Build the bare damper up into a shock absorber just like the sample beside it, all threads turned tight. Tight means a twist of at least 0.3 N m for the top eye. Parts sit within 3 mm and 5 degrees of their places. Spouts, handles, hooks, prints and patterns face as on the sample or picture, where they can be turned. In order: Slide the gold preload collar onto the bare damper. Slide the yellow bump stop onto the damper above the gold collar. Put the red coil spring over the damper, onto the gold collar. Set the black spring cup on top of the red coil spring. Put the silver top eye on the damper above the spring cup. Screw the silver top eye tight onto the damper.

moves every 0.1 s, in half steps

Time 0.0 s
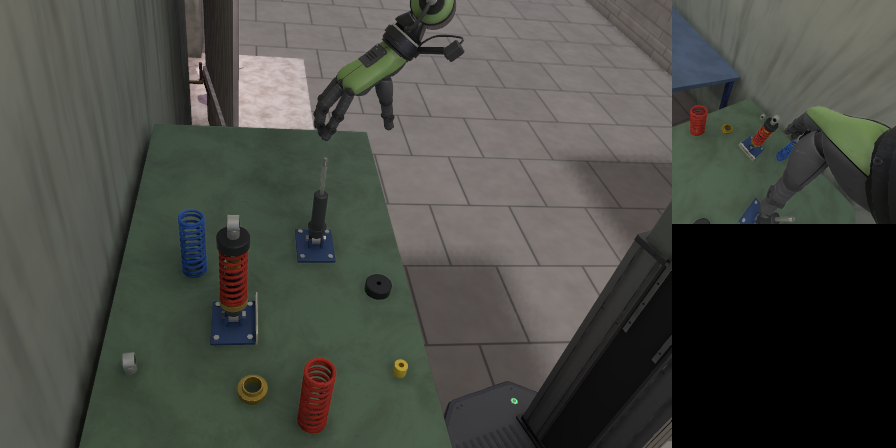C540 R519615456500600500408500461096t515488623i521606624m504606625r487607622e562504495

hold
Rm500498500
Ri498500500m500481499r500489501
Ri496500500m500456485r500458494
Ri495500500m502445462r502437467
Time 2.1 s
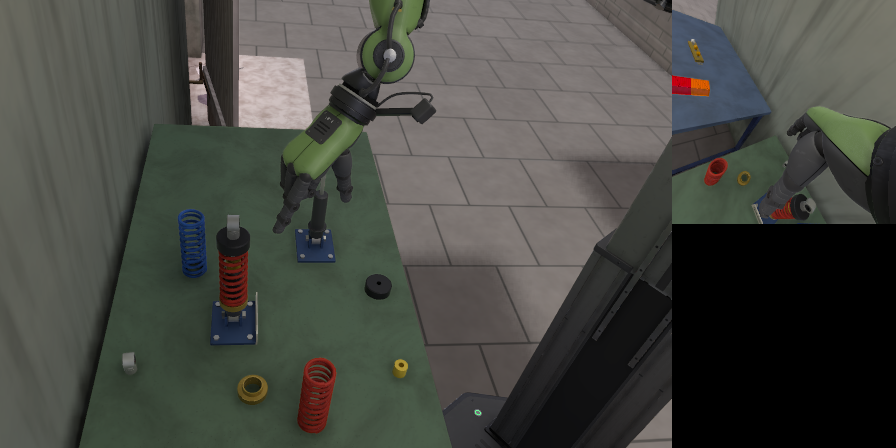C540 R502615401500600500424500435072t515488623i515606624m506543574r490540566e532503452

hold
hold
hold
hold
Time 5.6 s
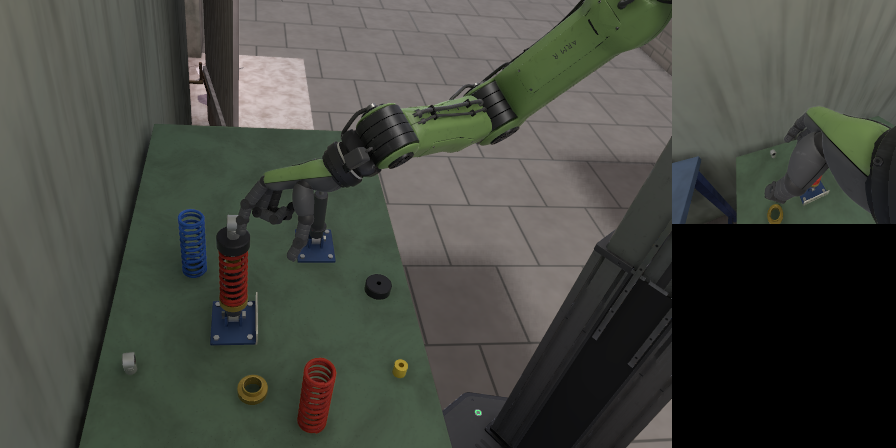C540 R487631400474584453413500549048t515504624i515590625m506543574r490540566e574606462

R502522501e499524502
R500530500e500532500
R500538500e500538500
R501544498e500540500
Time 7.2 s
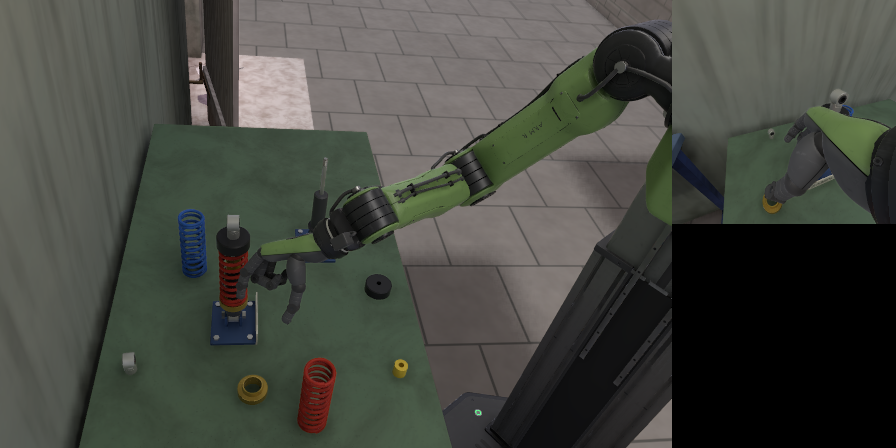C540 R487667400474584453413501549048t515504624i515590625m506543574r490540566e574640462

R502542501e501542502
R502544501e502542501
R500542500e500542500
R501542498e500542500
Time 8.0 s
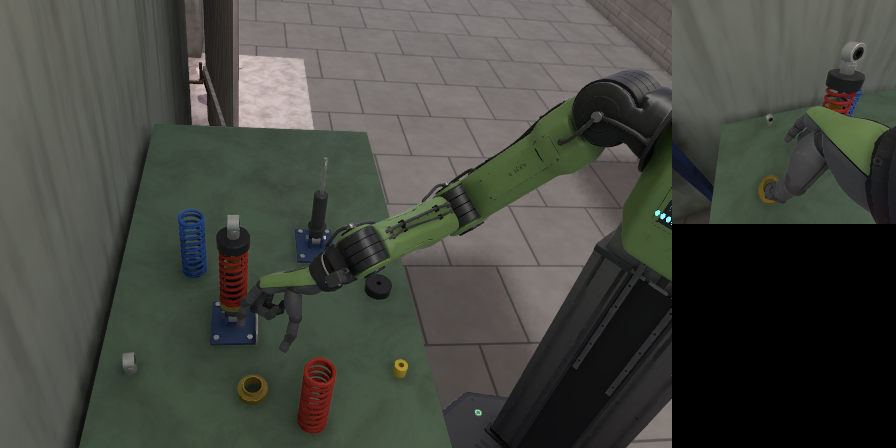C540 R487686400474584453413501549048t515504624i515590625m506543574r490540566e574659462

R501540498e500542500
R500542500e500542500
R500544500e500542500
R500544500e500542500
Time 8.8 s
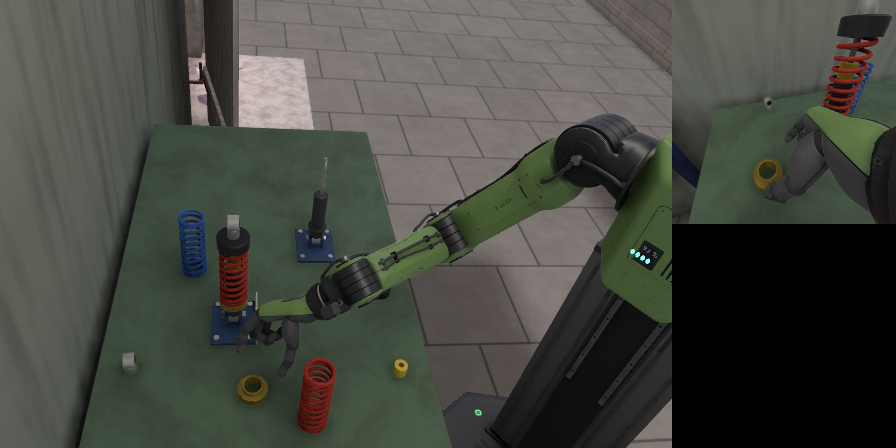C540 R487703400474584453413500549048t515504624i515590625m506543574r490540566e574678462

R500512500e499516502
Re500506500
R500502500
hold
hold
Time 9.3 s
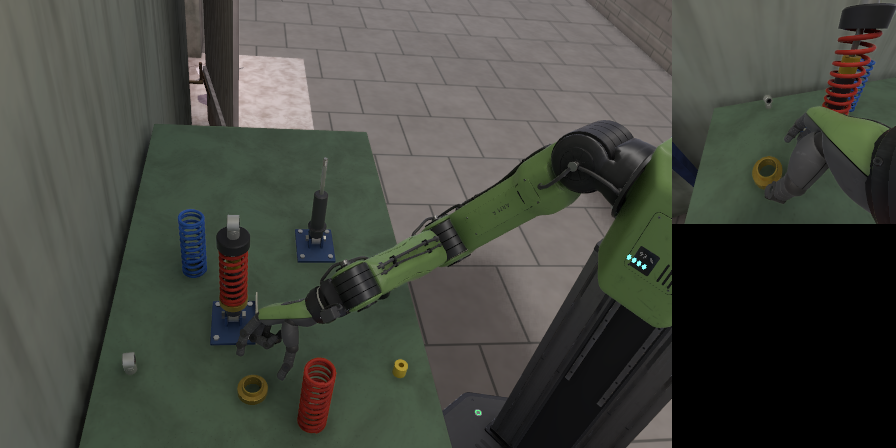C540 R487705400474584453413500549048t515504624i515590625m506543574r490540566e574680462

R500502500t500501500i500498500
R497510495500496500500t500503500i500496500
R494522490502494501500t500508500i500492500m500500498r500500498
R488538482500490500500t500502500i500497500m500500499r500500499
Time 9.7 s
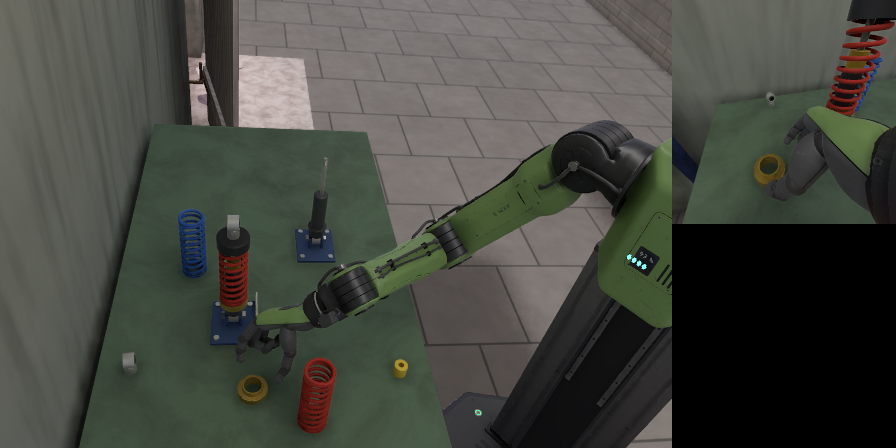C540 R486708398475585453411500546040t515509624i516584625m506543573r490540565e574680461

R486548475500488500500t500507500i500492500m500500499r500500499
R488542478500490500500t500504500i500495500m500500501r500500501
R492528485i500495500
R497512495500498500500t500503500i500495500
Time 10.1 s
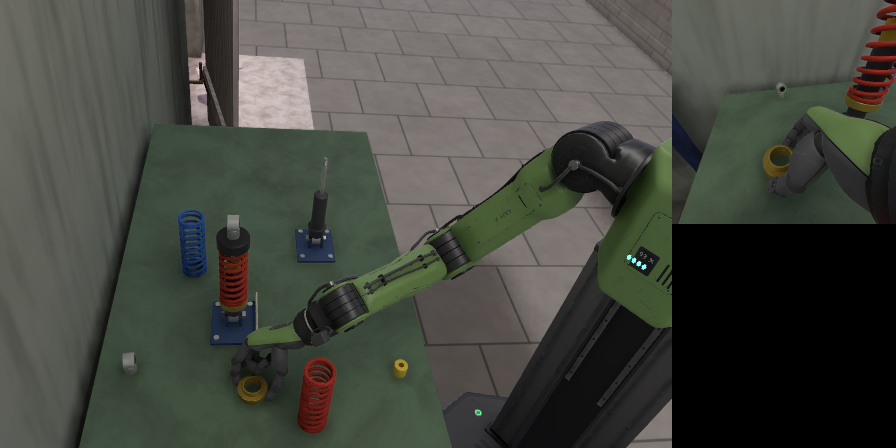C540 R484716394478584451409500541033t516513624i516579625m506543574r490540566e575682455

Rt500503500
R500502500t499499500i499500500
Rt499505500i500495500m500500499r500500499
Rt500510499i501490499m500500497r500500497
Rt500515498i502485498
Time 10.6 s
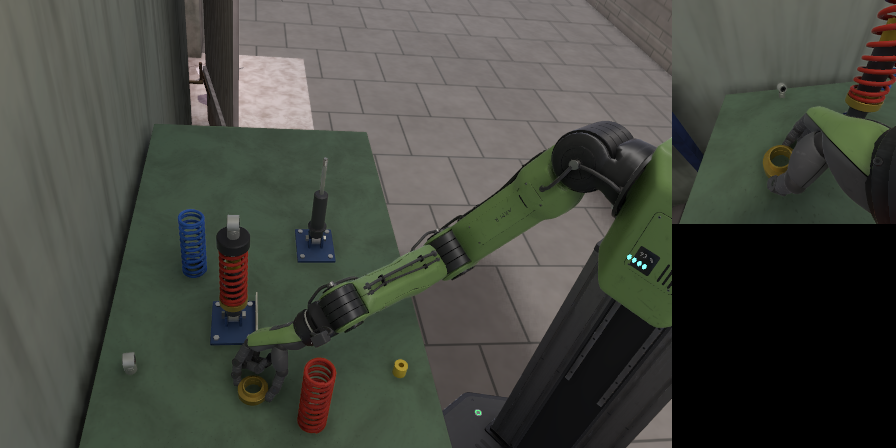C540 R484716394478584451409500541031t516514624i515576626m506543572r490540564e575682455

Ri501487498m500500497r500500497
Rt500516498i501485497m500500497r500500497
Rm500500497
R499496502m500500497r500500497
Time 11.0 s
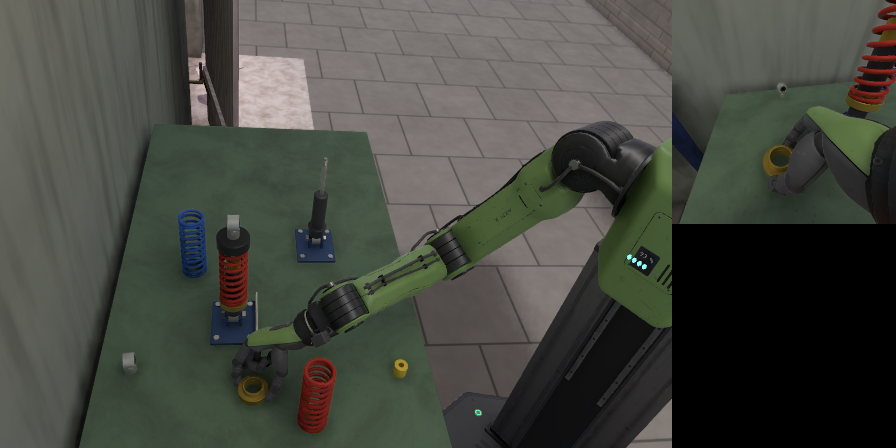C540 R484716394478584451409500541030t516514624i515576625m506544568r490540561e575682455

R499486502500502500500m500500497
R498468499500504500500m500500497r500501497
R498454499500506500500
R500450500500506500500m500501497r500501498
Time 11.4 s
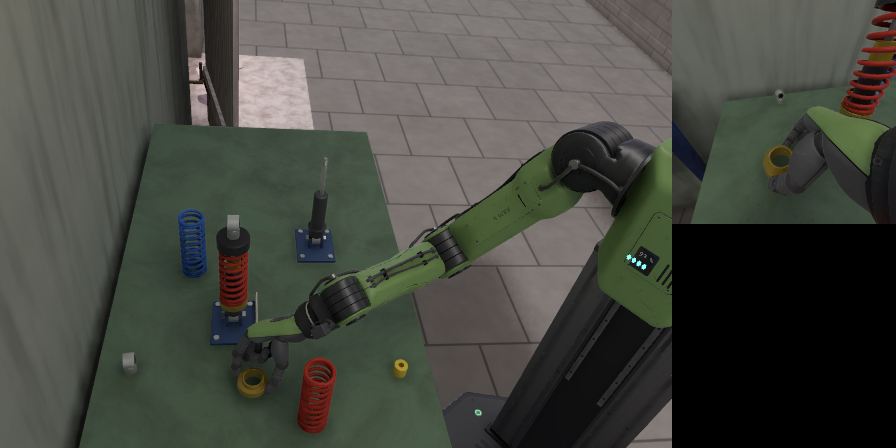C540 R484709394477585452410500544030t515514624i515576625m506544565r490541557e573681455

R502454501500506500500
R502466499
R501478498499502502500m500501499r500502499
R500488500
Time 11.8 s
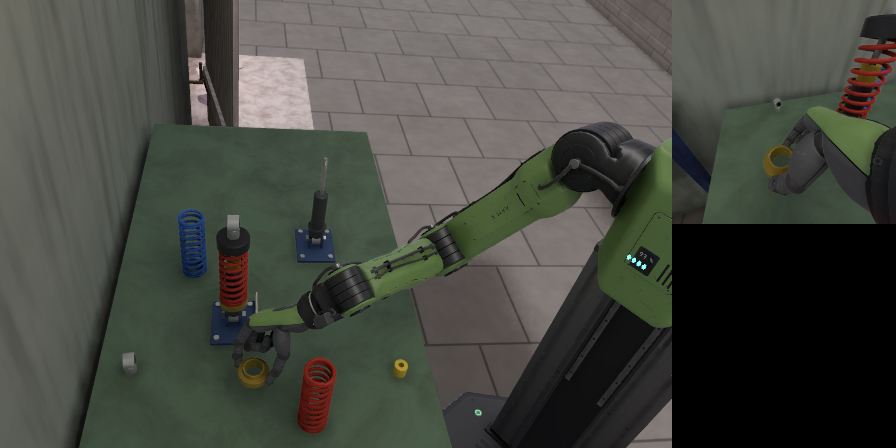C540 R484702394475584452411500546031t515514624i515576625m506545563r490543556e571680455

R500496500
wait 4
R501500498
hold
R501500498500500500500
hold
hold
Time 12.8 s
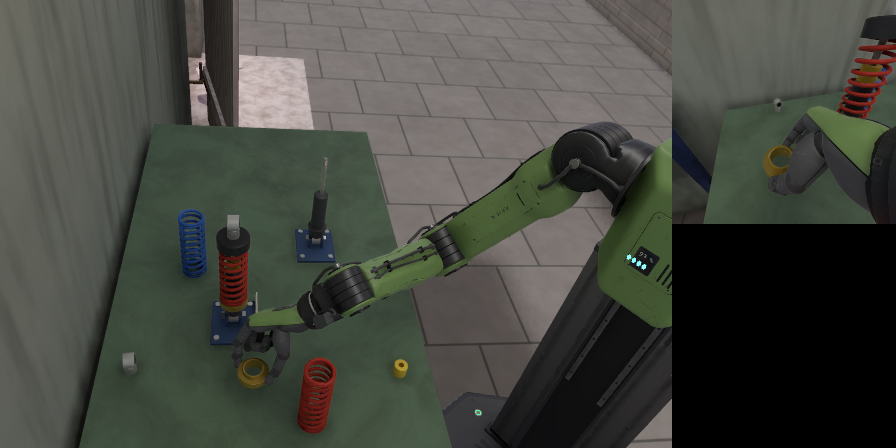C540 R484702394475584452411500546031t515514624i515576625m506545562r490543556e571680455

B499500500
B493500498
B482500493
B468500488
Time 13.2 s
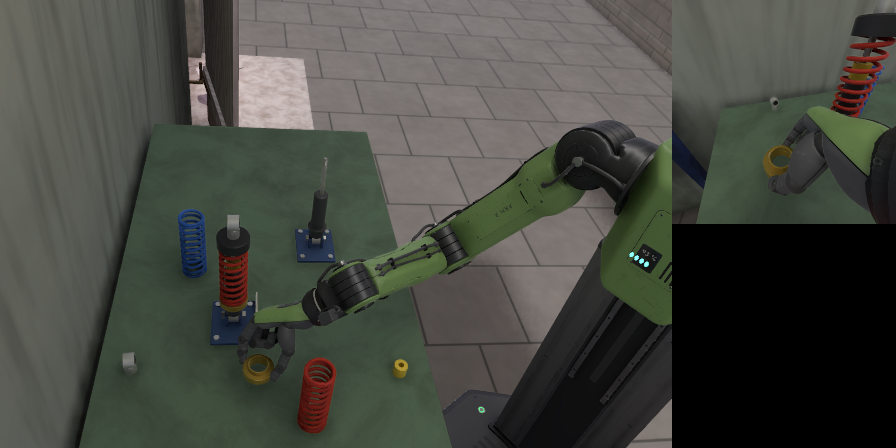C540 R487703398475585453412500547031t515514624i515576625m506545562r490543556e574680458

B457501482
B448501479
B441501478
B438501479
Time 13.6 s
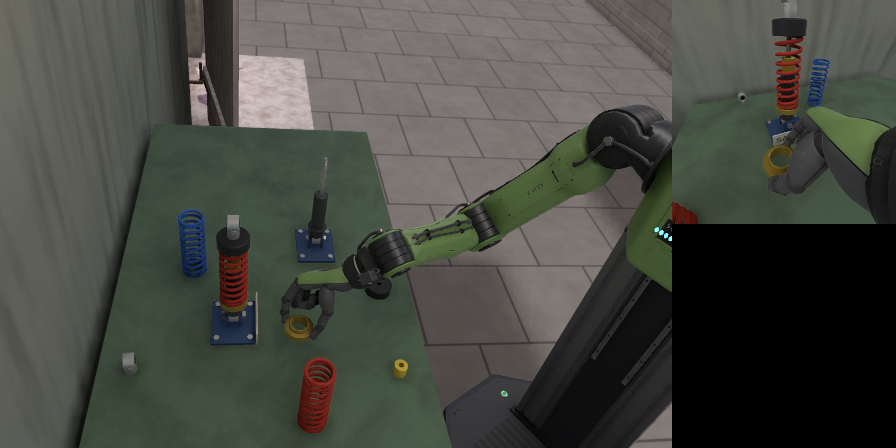C540 R505702423472584454414500552031t515514624i515576625m506545562r490543556e594680476

R502498500 B438502478
B441501479
B446501482
B455501484
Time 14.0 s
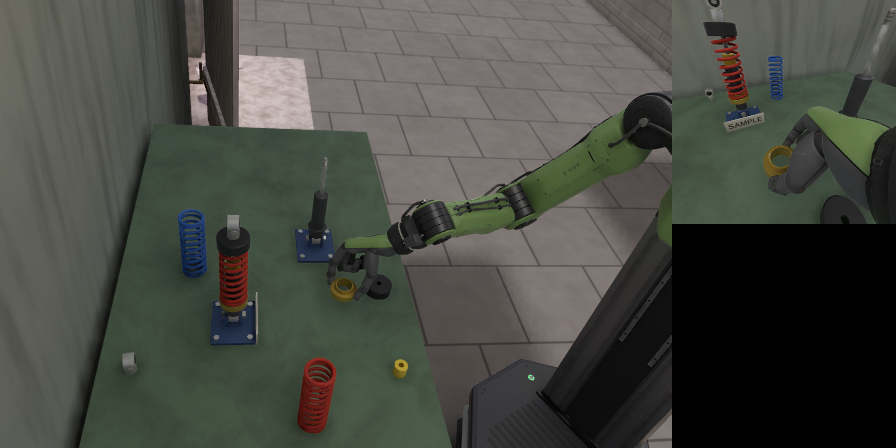C540 R526702448469584456418500557031t515514624i515576625m506545562r490543556e618680496

B465501487
B477501493
B490500498
hold
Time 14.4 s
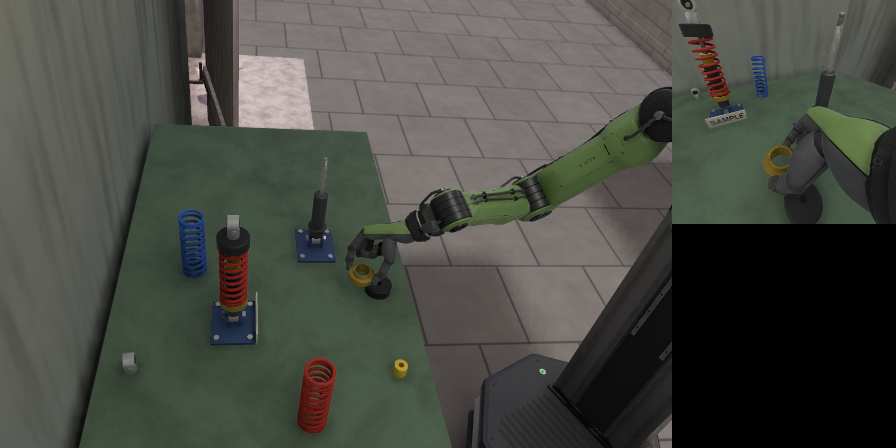C540 R533702457468584456419500559031t515514624i515576625m506545562r490543556e629680504

R497502496
hold
hold
hold
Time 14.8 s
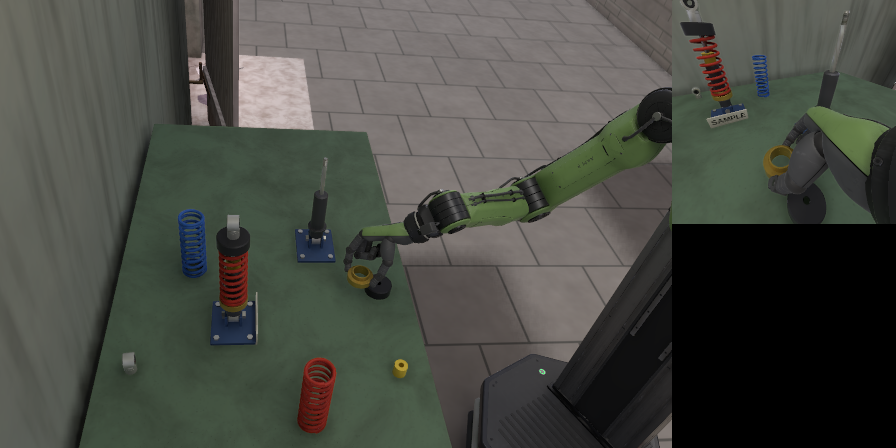C540 R533702456468584456419500559031t515514624i515576625m506545562r490543556e628680503

hold
hold
R500488504500502500500
R497474510500506500500
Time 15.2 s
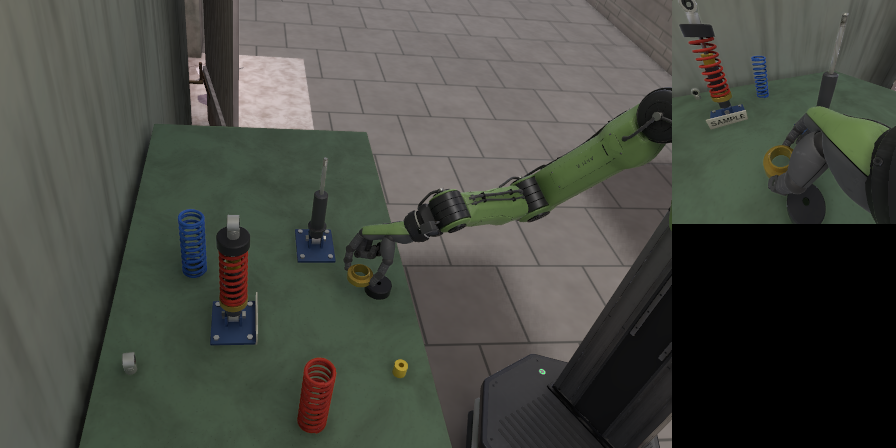C540 R532701456468584457419500559031t515514624i515576625m506545562r490543556e628680503

R494454517500512500500
R491436525500518500500
R488418533500524500500
R485408538500526500500
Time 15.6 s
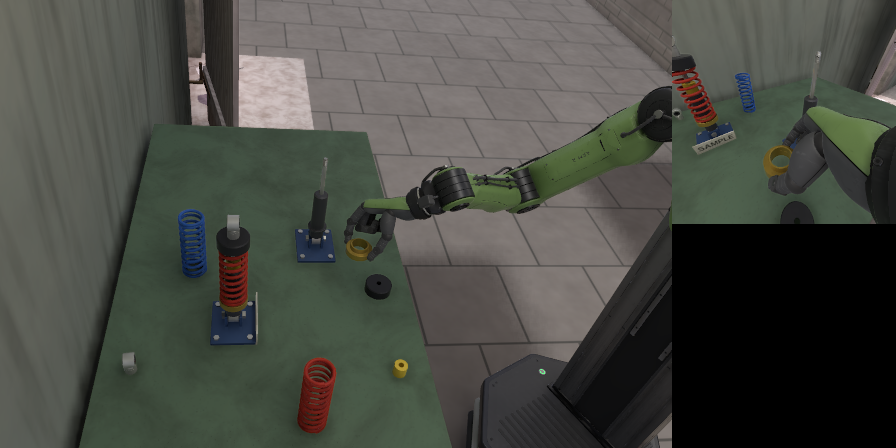C540 R530688461463584461428500569031t515514624i515576625m506545562r490543556e622676505

R483404538500526500500
R483402538500526500500
R485402540500526498500
R485404540500524498500
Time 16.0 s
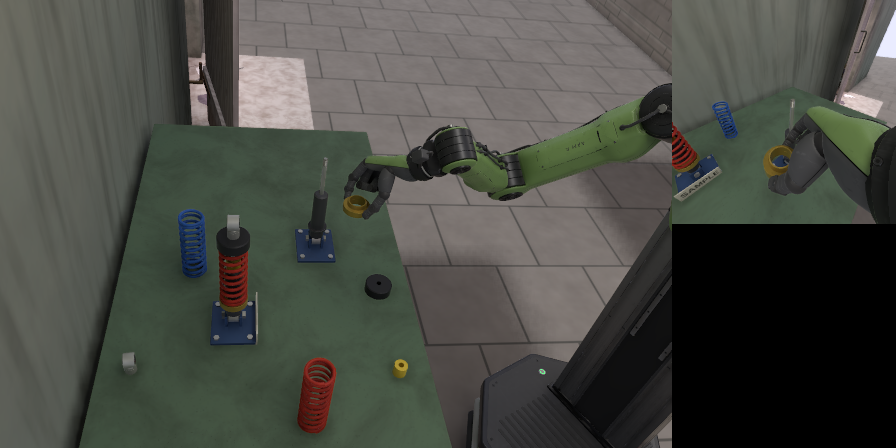C540 R526665471455584470445500584031t515514624i515576625m506545562r490543556e610667505

R485412536500520500500
R488428531500514500500
R491448523502510500500
R496468514
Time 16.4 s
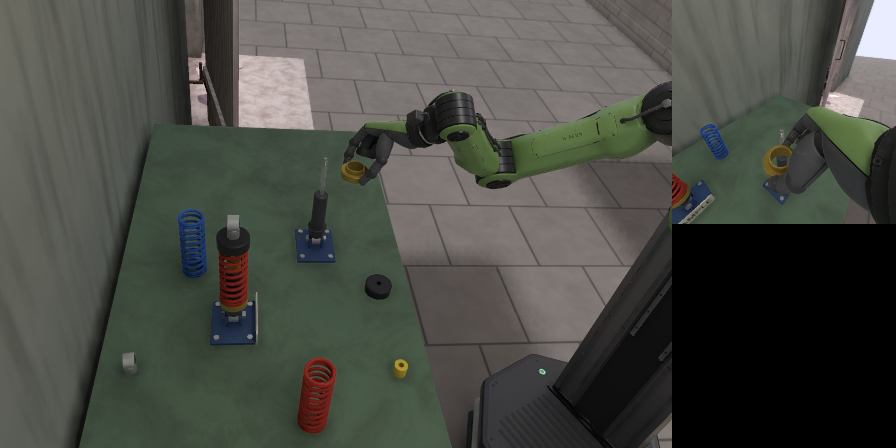C540 R524652477453585475453500588031t515514624i515576625m506545562r490543556e602659503

R499486506500502500500
R500496502
hold
hold
R493498507500502500500
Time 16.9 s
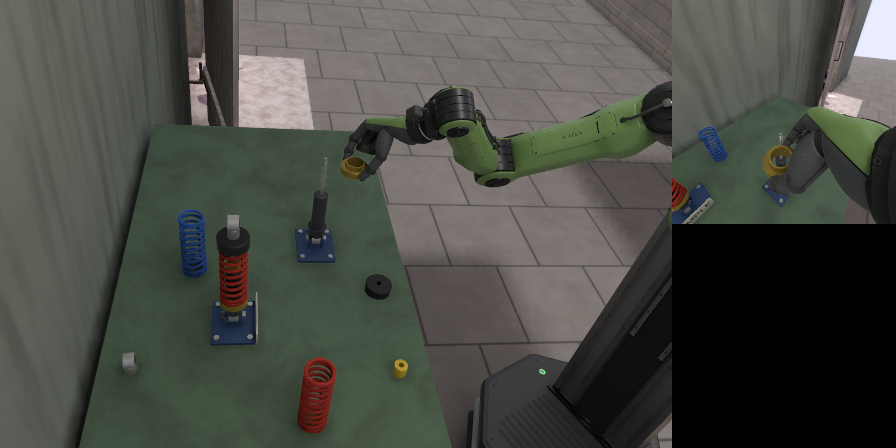C540 R523650478453585475454500589031t515514624i515576625m506545562r490543556e601658503

R484498518500506500500
R470498531500508500500
R459500539500510500500t502516498
R452500544498512500500
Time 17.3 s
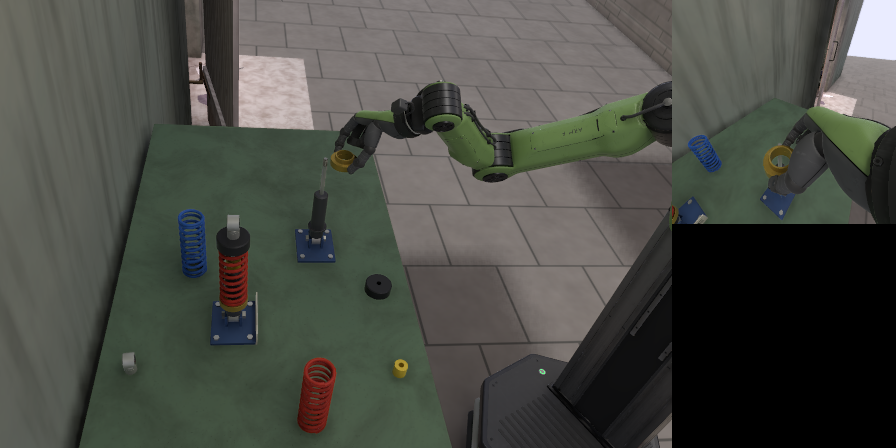C540 R517650484452585478459500591031t515514624i515576625m506545562r490543556e599655505

R456506543498510502500
R472526529500506502500
R488552515
R497576506
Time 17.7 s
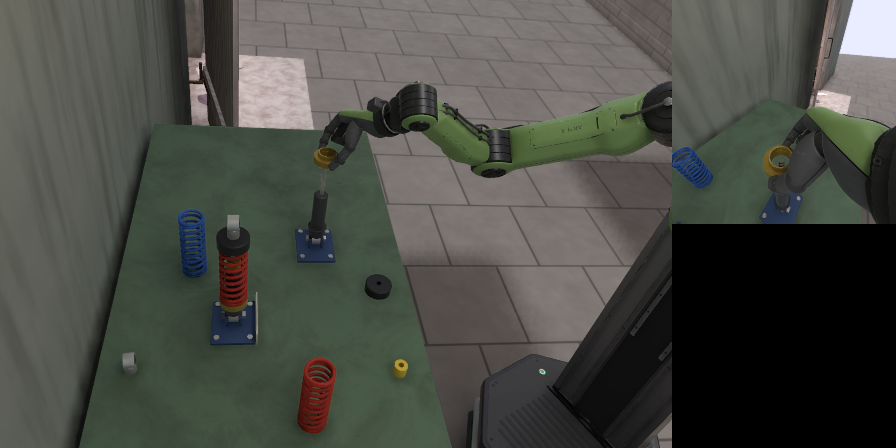C540 R510656490450585480464501593031t515514624i515576625m506545562r490543556e599655506

R500588502500498500500
R502580500500496500500
R502564500500494500500
R500546500
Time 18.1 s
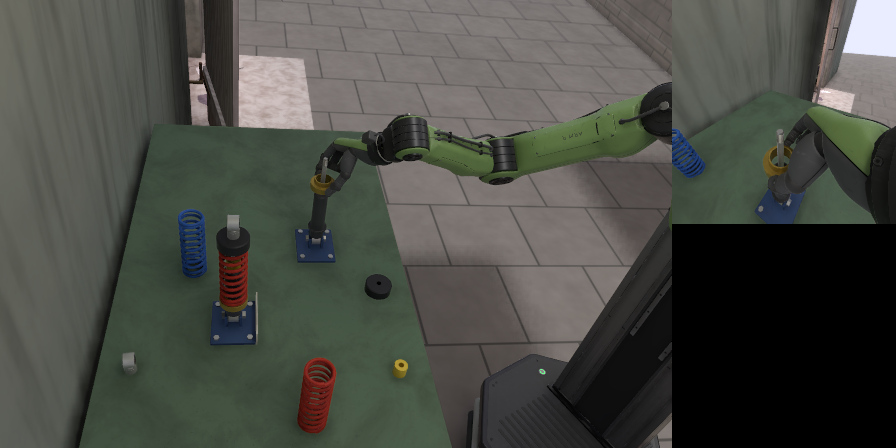C540 R510673491451585479461501592031t515514624i515576625m506545562r490543556e605661509

R500538498500496500500
R500544498500494502500
R502558500500492500500
R500568500500492500500
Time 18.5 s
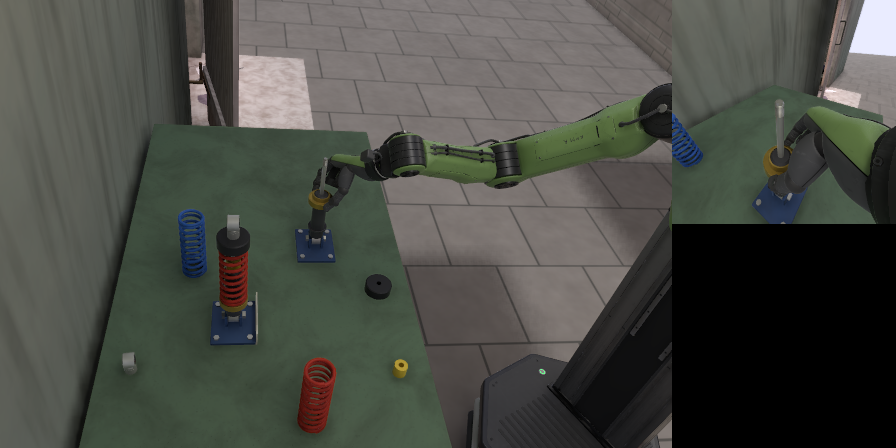C540 R510682491451584477458501591031t516515624i515576625m506545562r490543556e609664510

R500570500500490500500
R500560500500490500500
R502542500500492500500
R502526500
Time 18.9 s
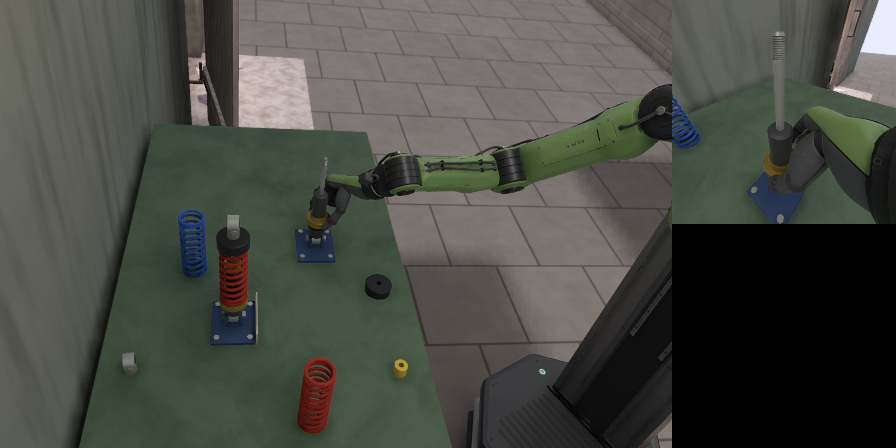C540 R510696491453585474452501588031t516515624i515576625m506545562r490543556e613667510

R500514500500498500500
R500506498
hold
hold
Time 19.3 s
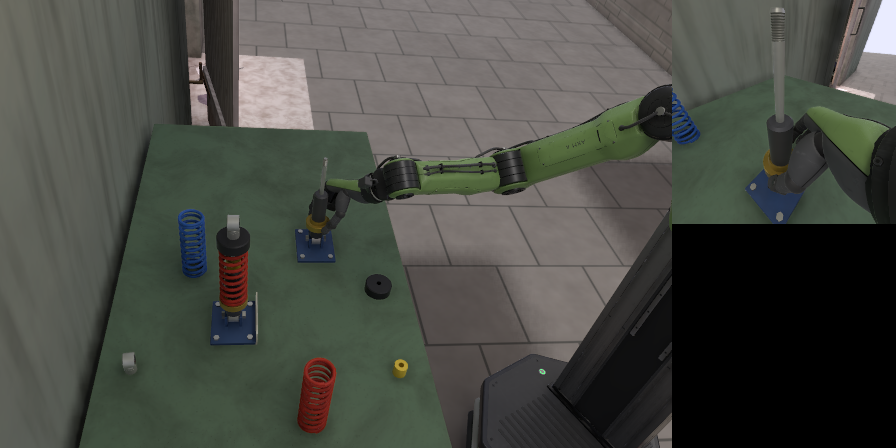C540 R510699491454585473451501587031t516515624i515576625m506545562r490543556e613668510

hold
hold
hold
R500496498
hold
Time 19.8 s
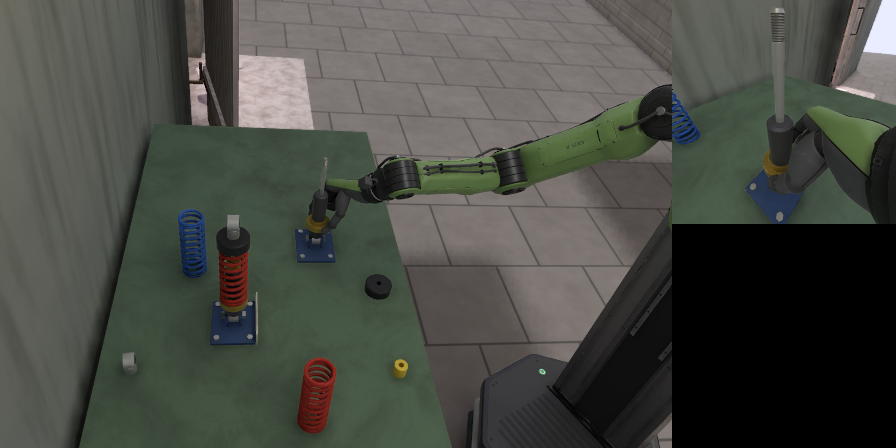C540 R510699491454585473451501587031t516515624i515576625m506545562r490543556e613668510

hold
hold
Rt500508499i501492499
Rt500501500i500499500
Rt500498500i500501500
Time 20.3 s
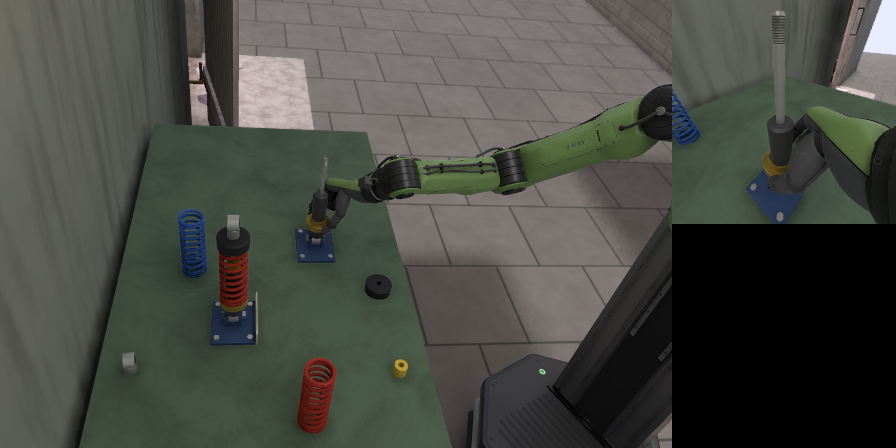C540 R510698491454585473451501587032t515514624i515577625m506545562r490543556e613668510

Rt500497500i500502500
R502496500t500496500i500503500
R506490501500502500500t500493500i500508500m500499503r500499502
R513480506500508500500t500495500m500499506r500499505
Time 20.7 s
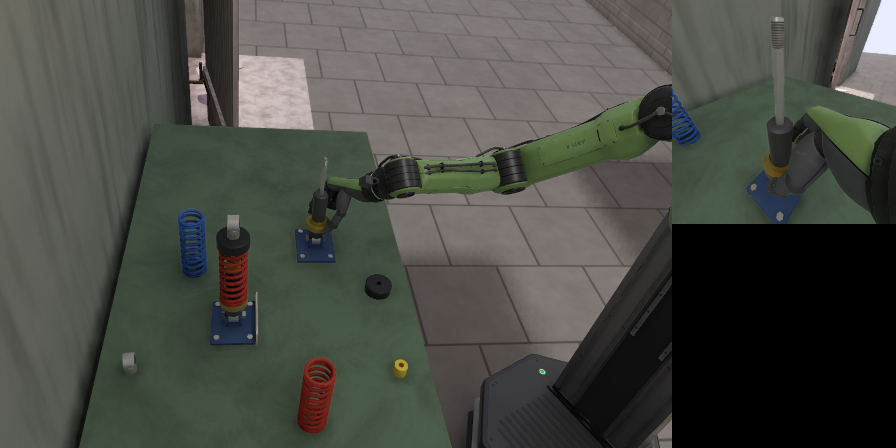C540 R510698491454584473451501587037t515511625i515580625m506545563r490543556e613667510

R521470509500512500500t500506500i500495500m500498511r500497510
R538460503500512502500t500505500i500495500m500499509
R556460491500510502500t500505500i500496500
R566484468500496502500t500504500i500496500
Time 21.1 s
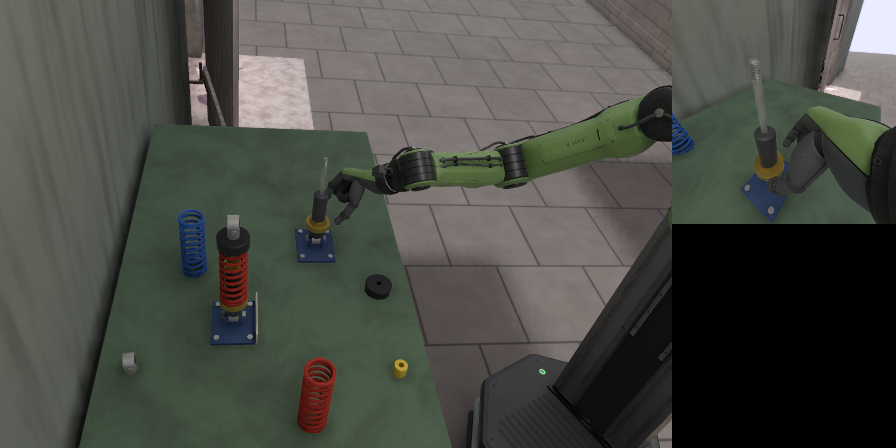C540 R518689491451584477459501591034t515513625i515580626m506543574r490540566e616667515

R571514446498480504500t500503500
R568528436498470504500t500503500
R559526433498466504500t500503500i501496500
R549524427498464504500t500508499i501492499m500500498r500500498
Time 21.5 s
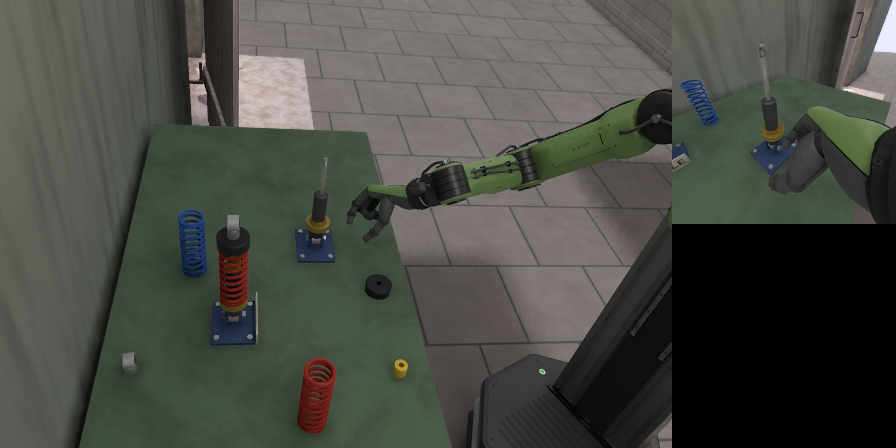C540 R531692481453582468445500583029t515516625i515577626m506543574r490540566e626671520

R544522423496464503500t500501500i500501500m500501500r500501500
R538520418496464503500m500500501r500500501
R537520414498466502500m500500501r500500501
R533520409498468502500i500501500
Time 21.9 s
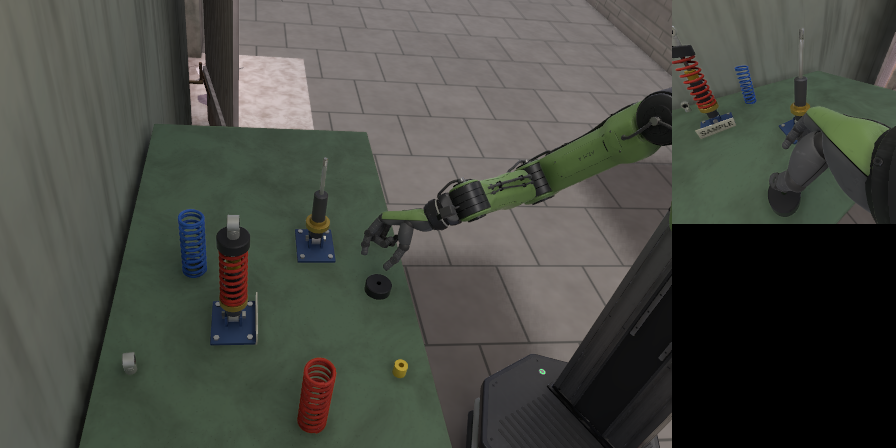C540 R542697461462580453422500563027t515518625i515576626m506544575r490540566e634678515

R530518405496468503500
R528518403496470501500
R528518403496472501500
R526516402496474501500
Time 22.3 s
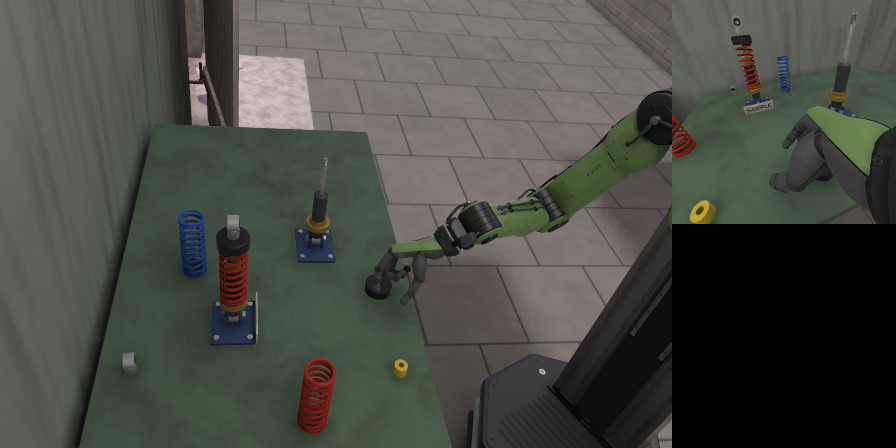C540 R548701440473578444410500544027t515518625i515576626m506544574r490540566e641686500

R524516404498476502500
R521512414498480502500
R519510428498484502500
R514508449498488500500
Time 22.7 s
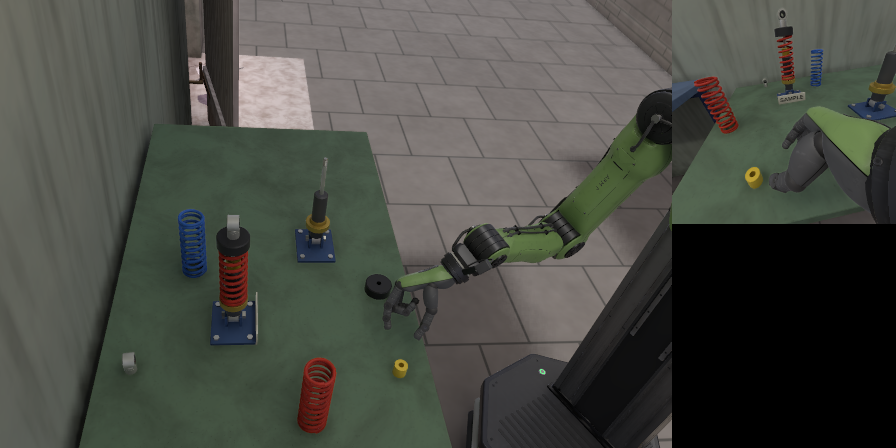C540 R553704422481577439404500529027t515518625i515576626m506544574r490540566e645689484

R508504469498494500500
R504502484
hold
R500500498500500500500
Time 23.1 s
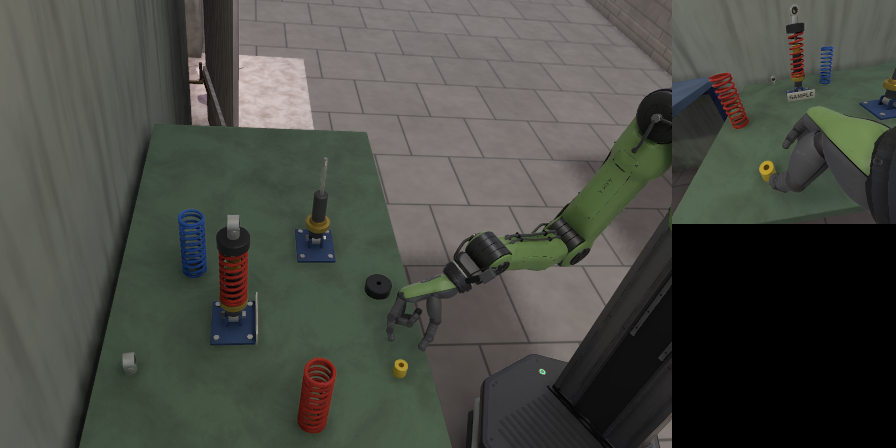C540 R554704417483576438404500526027t515518625i515576626m506544574r490540566e646690481

R500500500
hold
hold
R502502502
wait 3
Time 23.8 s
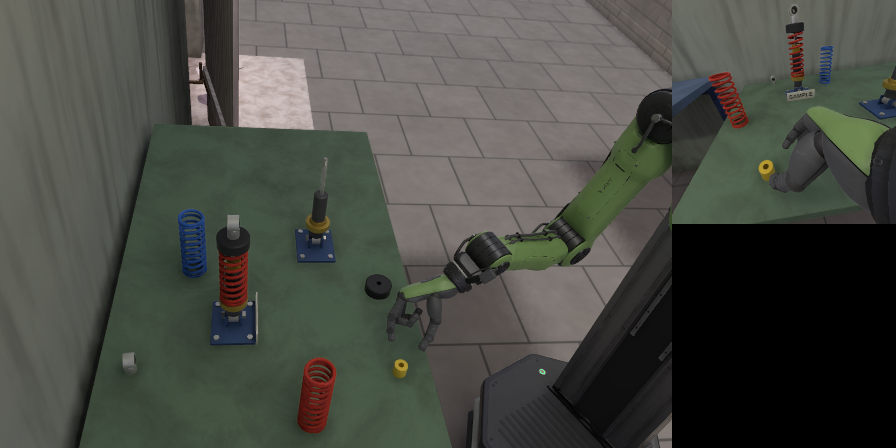C540 R554705418483576438404500527027t515518625i515576626m506544574r490540566e646690481

R497510494500498500500t500504500i500497500
R494520485t501512498i501489498m500500498r500500498
R489532472500496500500t500504499i500496499m500500499r500500499
R488542466500494500500t501510498i501490498m500500498r500500498
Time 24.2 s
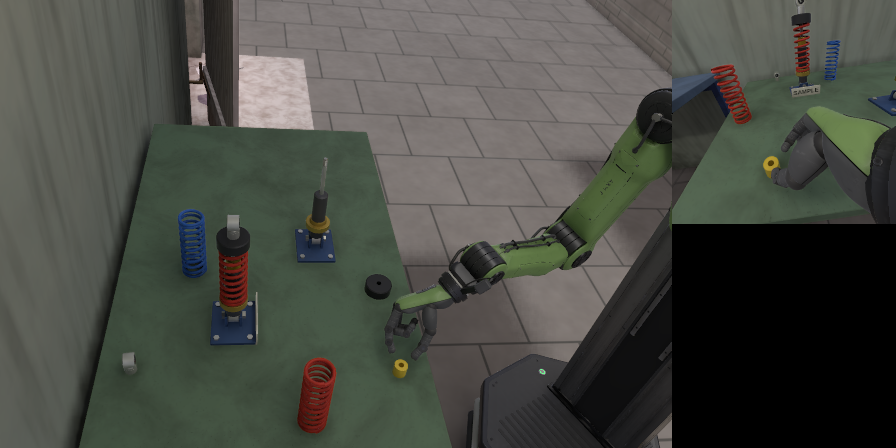C540 R553709414484576437403500525016t516525623i516569624m506543573r490540565e645690478

R492536471500494500500t499501501i499499501m500500501r500500501
R496524479i499499501
R497510492t499500501i499499501
Rt500503500i500496500
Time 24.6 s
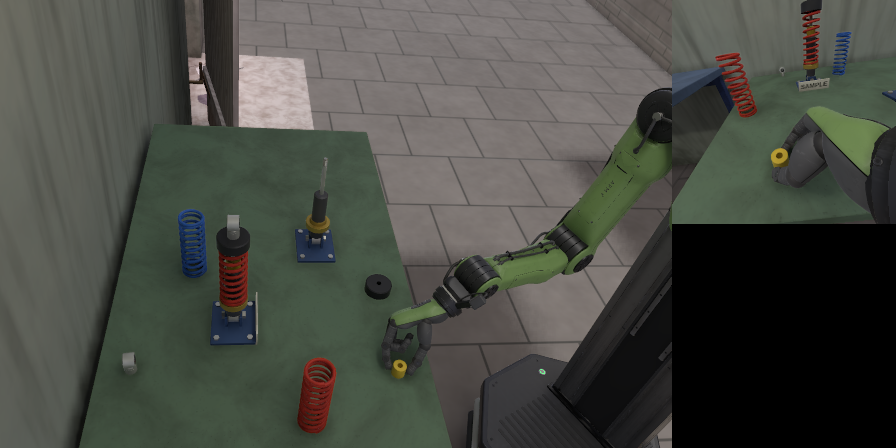C540 R552714410486576437402500522013t515527624i515567625m506543574r490540566e645689474

R500500500t500505500i500496500
Rt500502500i500498500
Rt501511497i502489497m500500499r500500499
Rt502520493i503480493m500500497r500500497
Rt502524491i504475491
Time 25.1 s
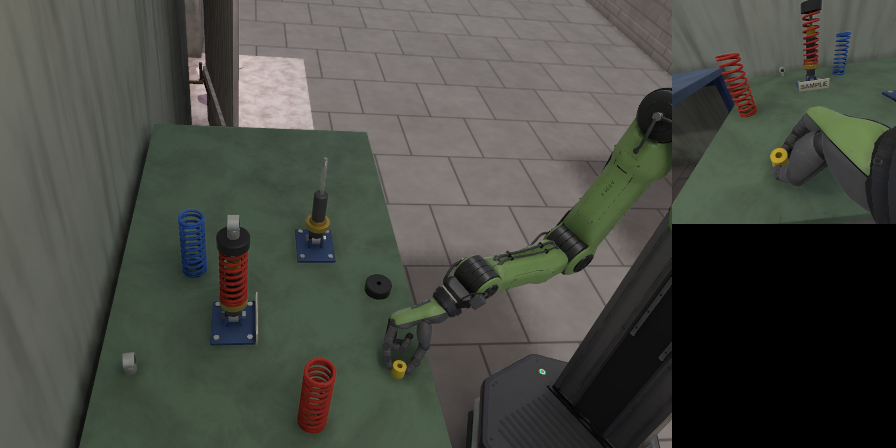C540 R552715410486576437402500522009t515530624i516565625m506543573r490540565e645689474

Rm500500497r500500497
R500498500t502523492i504475491m500500497r500500497
R500488500m500500497
R498476504m500500497r500500497
